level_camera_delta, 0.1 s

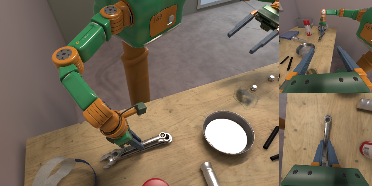R -52 604 292, 33 94 11, 32 0 -95, 13. L 294 440 552, -81 34 -48, -55 -12 83, 80. Camera 649, -6 77 63, 100 8 0

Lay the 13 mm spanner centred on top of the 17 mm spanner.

R499502499500500500487 L500500500500500500500
